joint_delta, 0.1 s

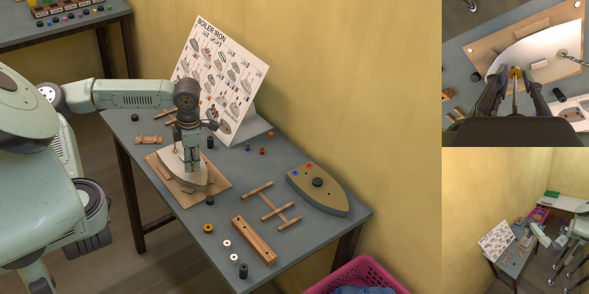R joints -85 109 78 118 68 91 -15, 603 153 71, 0 0 -100, 35 93 0, 31. Torso joints 604. Base. Camera 122 -726 1023, 41 62 -67, 83 -55 0

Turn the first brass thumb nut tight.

R500505502499497497207500 B500500500
